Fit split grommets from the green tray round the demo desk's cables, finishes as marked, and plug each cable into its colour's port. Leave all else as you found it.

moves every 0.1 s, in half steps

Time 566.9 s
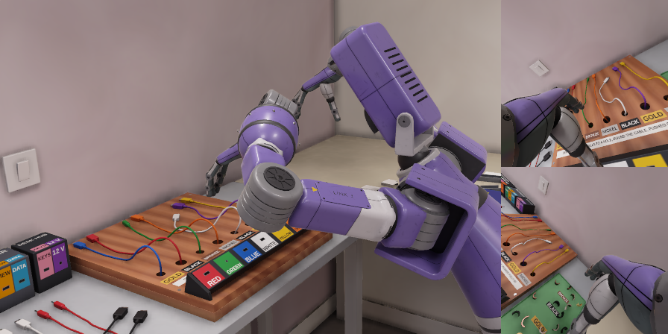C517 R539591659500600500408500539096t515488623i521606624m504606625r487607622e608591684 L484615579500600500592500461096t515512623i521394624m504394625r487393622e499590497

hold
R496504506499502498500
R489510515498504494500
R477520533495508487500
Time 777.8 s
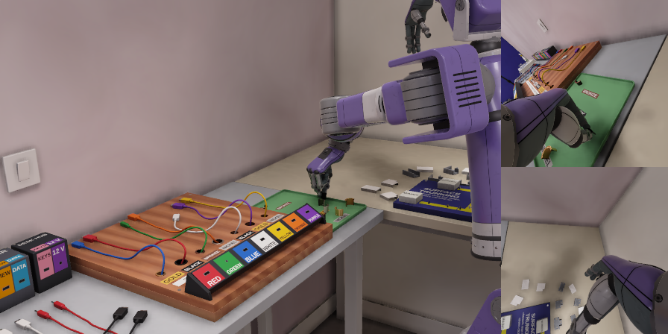C517 R630553733508588453480547586096t515488623i521606624m504606625r487607622e651528670 L544652676505600503590495542000t515462624i517449626m507456566r490459560e548582615

L482454482500504500500
L462440461500506500500
L444430443499508498500
L430426429499512498500e401454428
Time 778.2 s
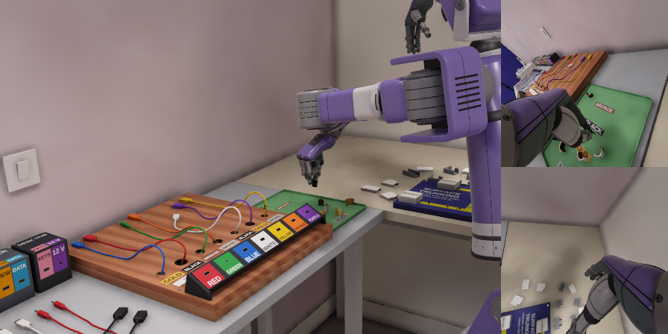C517 R630553733508588453480547586096t515488623i521606624m504606625r487607622e651528670 L535638666505600503592494538000t515462624i517449626m507456566r490459560e533576608

L423432424499516498500e406438420
L422440420499520498500e413438410
L417460413497530499500e419456393
L411476411499540498500e427470375
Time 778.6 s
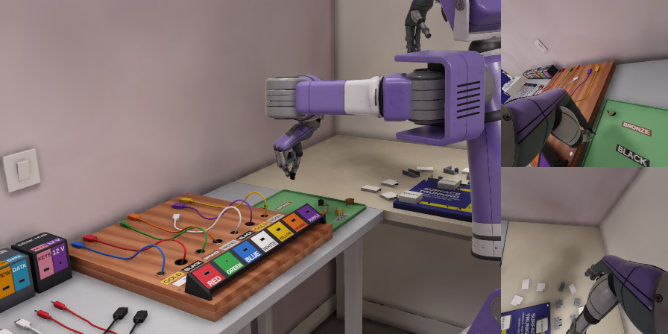C517 R630553733508588453480548586096t515488623i521606624m504606625r487607622e651528670 L517627649506600502598494519000t515462624i517449626m507456566r490459560e514564587

L411488409499546498500e441480362
L412496408498548496500e455494354
L411500409498550496500e471498350
L407502406499550498500e487498347
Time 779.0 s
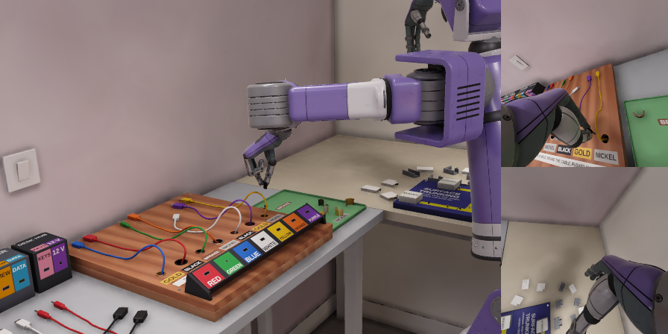C517 R630553733508588453480548586096t515488623i521606624m504606625r487607622e651528670 L498627629508600498598492483000t515462624i517449626m507456566r490459560e503562556

L411498409499550498500e502494358
L410500407499550498500e515496368
L418502417499546498500e520498392
L426500427500542500500
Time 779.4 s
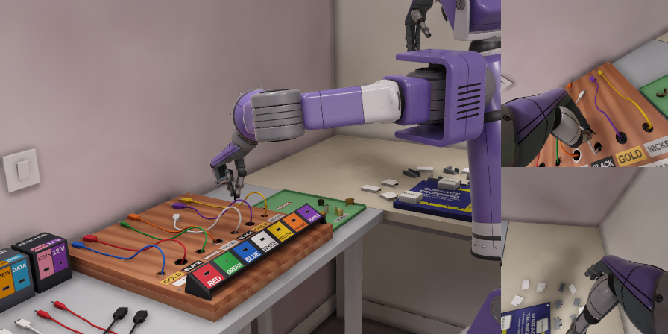C517 R630553733508588453480547586096t515488623i521606624m504606625r487607622e651527670 L479626610509600495586490449000t515462624i517449626m507456566r490459560e506561528

L448500448500530500500
L467500468500518500500
L486500486
hold
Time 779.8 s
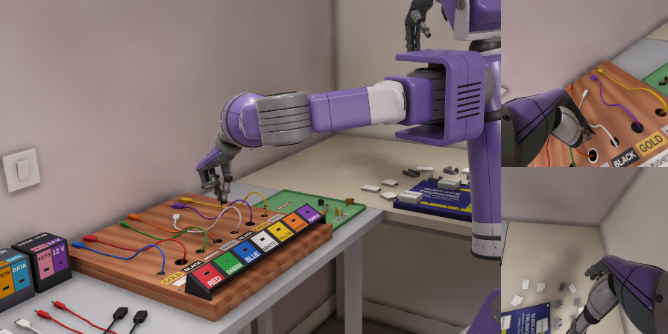C517 R630553733508588453480547586096t515488623i521606624m504606625r487607622e651527670 L473626604508600494579490440000t515462624i517449626m507456566r490459560e508561520

hold
L500508500500500500500t502495499r500499499
L499516498502502499500
L500532494503502497500
L500544494505500496500
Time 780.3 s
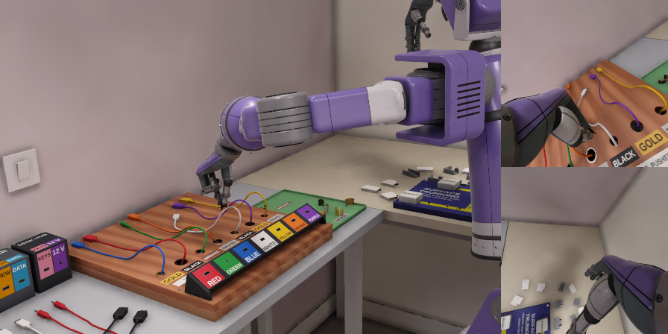C517 R630553733508588453480547586096t515488623i521606624m504606625r487607622e651527670 L473630604509599495579490439000t516462624i517449626m507456566r490458559e508562520

L500556496
L500560500504500498500
L504556505504500498500
L509544507506500498500
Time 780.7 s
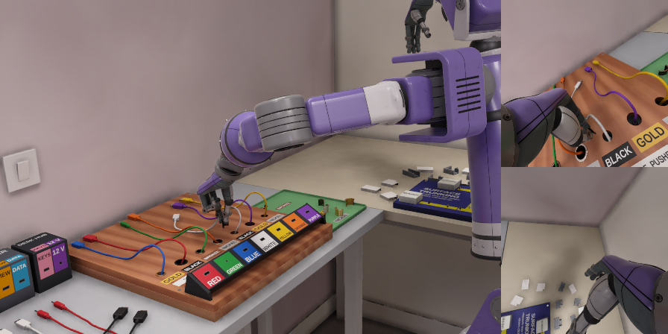C517 R630553733508588453480547586096t515488623i521606624m504606625r487607622e651527670 L473642604511599498578490439000t516462624i517449626m507456566r490458559e508564522

L513528510507500497500
L516512513507500497500
L514502514507500497500t499495499
L512500513507500497500
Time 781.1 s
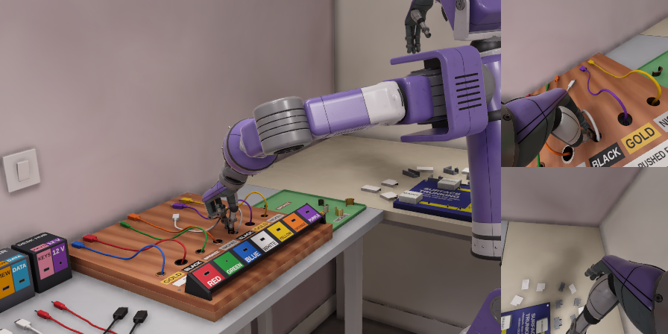C517 R630553733508588453480547586096t515488623i521606624m504606625r487607622e651527670 L476646606513599503578492438000t516462624i517449626m507456566r490458559e507565523

L508500508
L506500504502500499500
hold
hold
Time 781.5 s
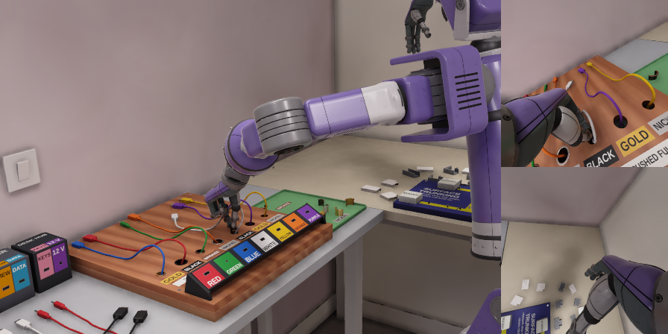C517 R630553733508588453480547586096t515488623i521606624m504606625r487607622e651527670 L478646608514599506578492438000t515462624i517449626m507456566r490458559e507565523

hold
hold
L498502501496500495500
L499504503491500493500
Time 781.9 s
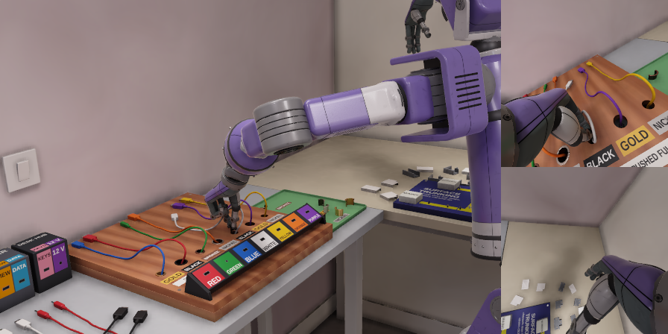C517 R630553733508588453480547586096t515488623i521606624m504606625r487607622e651527670 L478646607515599504578490438000t515462624i517449626m507456566r490458559e507565524

hold
L501502502497502499500
L499502498
hold
